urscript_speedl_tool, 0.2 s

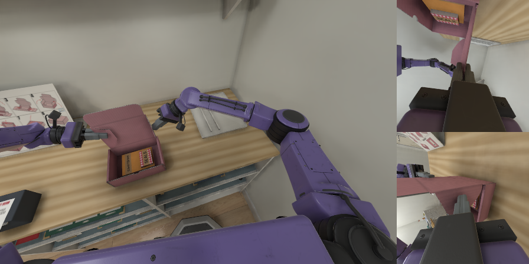R -191 456 388, -77 62 -14, 52 74 44, 0. L -393 449 340, 90 34 29, -30 0 95, 8. Base. Head -8 52. Camera 1449, 0 79 62, 100 0 0

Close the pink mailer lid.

speedl(in_tool([-0.009, -0.024, 0.027, 0.00, 0.00, 0.00]), a=5) # right
rq_move(254) # right
speedl(in_tool([-0.001, -0.003, 0.002, 0.00, 0.01, 0.03]), a=5) # left
rq_move(243) # left
set_base([0.000, 0.000, 0.00])
set_head([0.00, 0.00])
